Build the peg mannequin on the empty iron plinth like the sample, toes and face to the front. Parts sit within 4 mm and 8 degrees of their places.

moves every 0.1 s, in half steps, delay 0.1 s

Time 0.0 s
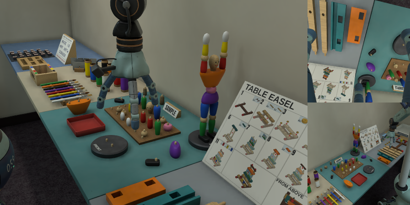C523 R488579426501600500481500598142t500418647i571541647m429541647e418463429

hold
B500502500
B500506500
B499512500
B499518500
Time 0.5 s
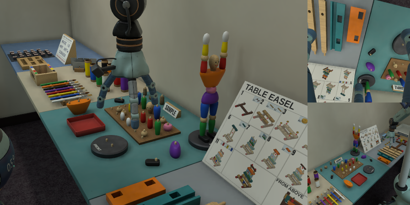C523 R488579427501600500481500598142t500418647i571541647m429541647e418463430

B499523500
B498528500
B498531500
B498533500
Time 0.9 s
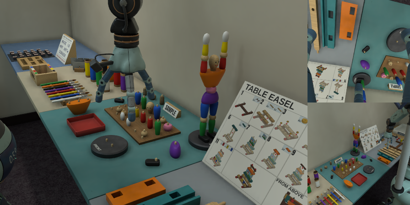C523 R485579437501600500481500598142t500418647i571541647m429541647e416463440

B498535500
B498536500
B498535500
B498533500
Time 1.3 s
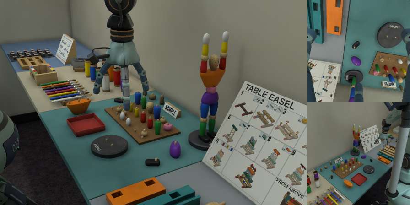C523 R481579452501600500481500598142t500418647i571541647m429541647e412463454

B498530500
B498526500
B499521500
B499516500
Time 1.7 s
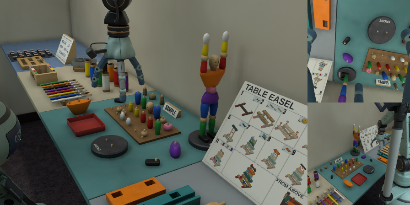C523 R477579465501600500481500598142t500418647i571541647m429541647e408463467

B499511500
hold
hold
hold
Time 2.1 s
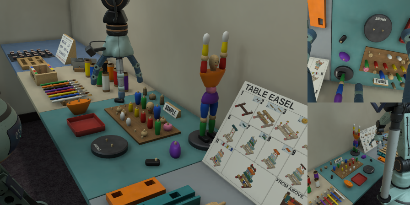C523 R476579469501600500481500598142t500418647i571541647m429541647e407463472

hold
hold
R508484502t500503500i497498500m503498500
R521472500500502500500t500512500i490494500m510494500
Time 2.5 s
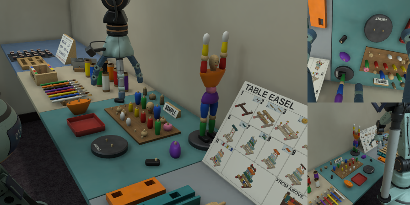C523 R477578468501600500481500598142t500418647i571541647m429541647e407463472

R544478501499510502500i490494500m510494500
R564500503499522502500t500510499i491495499m509495499
R574538504500540500500t500507499i491495499m509495499
R572572504500556500500t500506500i490495500m510495500
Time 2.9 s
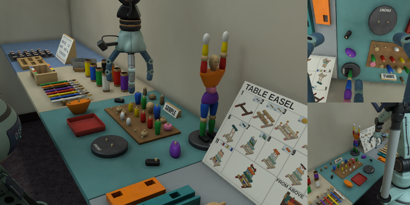C523 R487576468500600500493500600120t500431646i559534647m441534647e412466472

R560598504500570500500t500505500i489494500m511494500
R546612502499580497500t500506500i489494500m511494500
R532620499499586497500t500507500i490494500m510494500
R523622499499584497500t500508500i496497500m504497500
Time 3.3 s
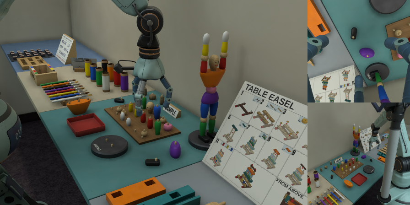C523 R499598469499600500545501589096t500439646i546527646m454527646e430478472

R519622500499576497500t500509500i496498500m504498500
R515618500501564498500t500509500
R511602499501544498500t500500501i495497500m505497500
R505582497501526498500t500511499i481489496m519489496
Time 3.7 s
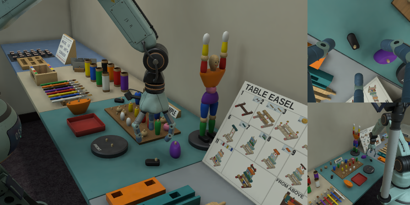C523 R503623469499600500584501555082t500449646i542524647m458524647e444494472

R502556501t500504500i495497500m505497500
R500534500t500516497i487492497m513492497
R500514500498500499500t500498501i510506502m490506502
Rt500496500
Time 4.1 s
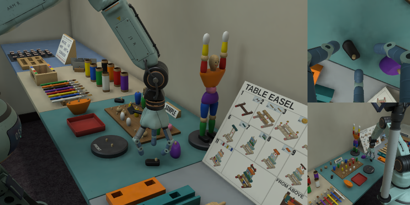C523 R504634469500600500588500548057t500459646i530517645m470517645e450503471

R500498500500500500500t500493501
hold
R500500500
R500502500t500506500i495497500m505497500
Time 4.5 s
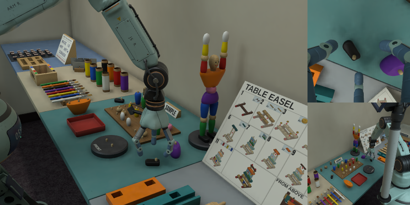C523 R504634469500600500588500548078t500453646i540524647m460523647e450503471

R497510501t500512500i490494500m510494500
R496520501t500512500i490494500m510494500
R496528501t500512500i489493500m511494500
R496530501t500502500i497498499m503498499
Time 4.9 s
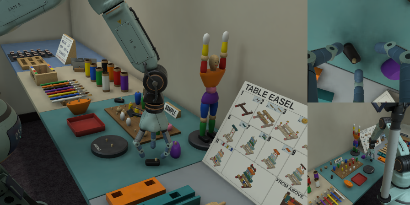C523 R503637469500600500588500548057t500464647i532519647m468519647e451504471

R497526501t500506499i492495498m508495498
R500518500t500501500i498499500m502499500
Rt500506499i494497499m506496499
Rt500507498i495497498m507494498
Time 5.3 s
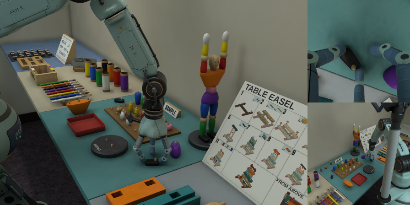C523 R503642469500600500588500548048t500467647i525515646m472518647e453508472

Ri495497498m507493497
hold
Rm506492498
hold
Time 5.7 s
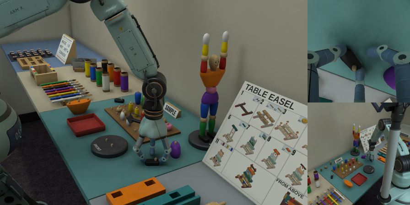C523 R503642469500600500588500548042t500468646i521512644m474518646e453508471

hold
hold
Rm505491498
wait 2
R497484501
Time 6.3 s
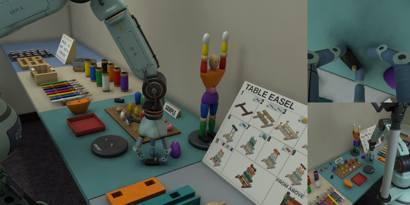C523 R503642469500600500588500548042t500468646i520512644m473518647e453508471

R492464504
R470442516500492500500
R444432531500484500500
R424434543500472500500
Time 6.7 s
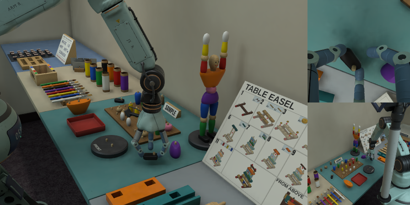C523 R500635470500600500587500550043t500468646i520512644m473517647e449501472

R409442549499462502500
R404454554499458502500
R401466557501456503500
R400486559501460503500
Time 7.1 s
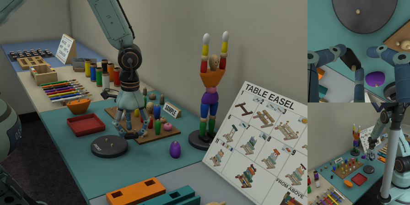C523 R482622481501600499571500570043t500468646i520512644m473517647e436485478

R403506556501466503500
R426528544499476502500
R449544530500486500500
R474542517502494501500m505491497
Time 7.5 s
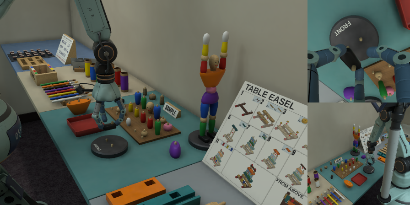C523 R462623493500600499551500586043t500468646i520512644m473517647e430480485

R490528505
R498514499
hold
hold
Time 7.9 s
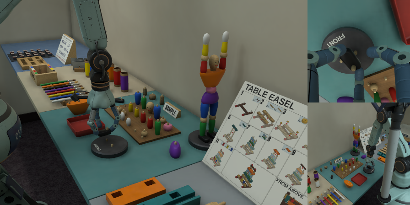C523 R458630495500600500549500587043t500468646i520512644m473517647e434484488

R497500503500496500500
R492500504500492500500
hold
R498500499500498500500
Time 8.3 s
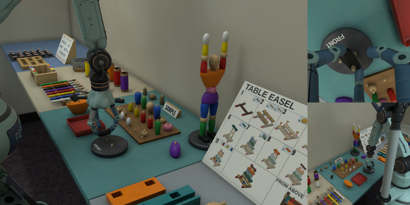C523 R458630495500600500546500589043t500468646i520512644m473517647e433483488

hold
hold
R500502500
R499504502
R499508502
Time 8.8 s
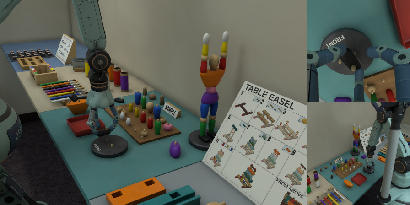C523 R457630495500600500546500589043t500468646i520512644m473517647e433484488

R500510500
R500512500
R500512500
R500512500
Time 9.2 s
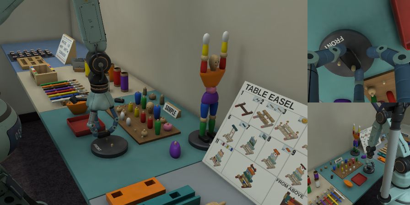C523 R457632495500600500546500589043t500468646i520512644m473517647e435485489

R500510500
R500510500
R500508500
R500508500
